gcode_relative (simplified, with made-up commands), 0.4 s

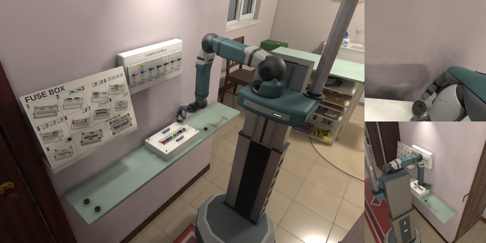R 52 -519 80, 30 -21 -93, -44 -90 6, 22, tips 14 21 124, 15 72 126, 6 43 72. Base. Camera 1018 341 936, -63 -54 -56, -66 75 3

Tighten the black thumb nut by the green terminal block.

G91 G1 X1.2 Y-0.2 Z0.5 A1.6 B4.5 C5.2 S21.6
M100 (middle) 0.0 -0.1 1.1
